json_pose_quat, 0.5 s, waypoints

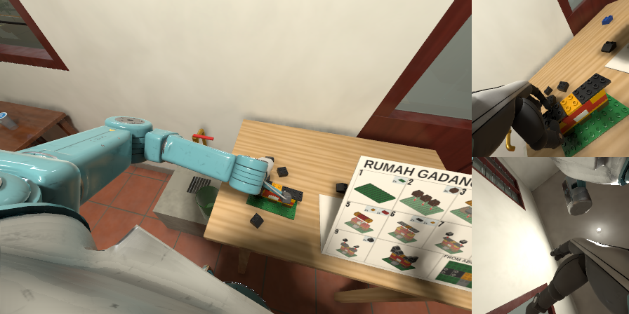R 377 -242 430, 90 21 38, -43 54 72, 96, tips 15 -12 123, 21 106 124, 4 106 125. L 448 105 75, 1 -5 -100, -99 -16 0, 16, tips 17 -25 107, 18 -67 108, 6 -45 63. Base. Head 29 52. Camera 145 36 587, 55 30 -78, 48 -88 0
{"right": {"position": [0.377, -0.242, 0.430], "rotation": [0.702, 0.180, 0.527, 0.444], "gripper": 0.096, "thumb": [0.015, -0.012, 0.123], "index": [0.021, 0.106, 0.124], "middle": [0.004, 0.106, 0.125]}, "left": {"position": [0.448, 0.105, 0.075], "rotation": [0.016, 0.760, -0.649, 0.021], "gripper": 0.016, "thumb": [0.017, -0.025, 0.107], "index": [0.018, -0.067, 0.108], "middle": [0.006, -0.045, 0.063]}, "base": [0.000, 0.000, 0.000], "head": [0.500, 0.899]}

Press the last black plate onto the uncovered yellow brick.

{"left": {"position": [0.447, 0.104, 0.067], "gripper": 0.001, "thumb": [0.017, -0.035, 0.103], "index": [0.019, -0.056, 0.104], "middle": [0.006, -0.045, 0.064]}}
